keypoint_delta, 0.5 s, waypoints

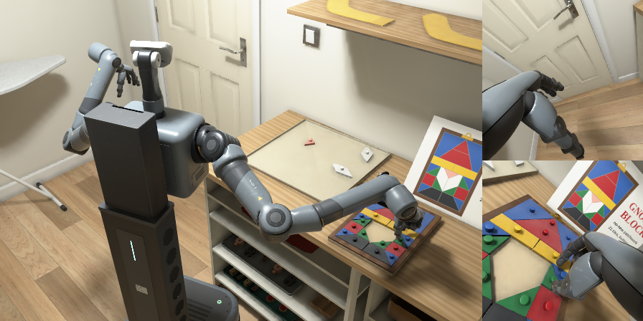R 481 1045 1096, 0 100 0, 70 0 71, 15, tips 17 24 124, 25 68 125, 6 44 73, -13 40 65. L -507 877 1826, 0 100 0, -42 0 -91, 96, tips 17 13 122, 29 -106 123, 6 -107 125, -18 -107 121. Base. Camera 1105, -2 57 82, 100 3 0

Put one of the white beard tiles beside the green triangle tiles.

R447489683501500506501500492t500500500i500500500m500500501r500500501 L500500500 B500500500
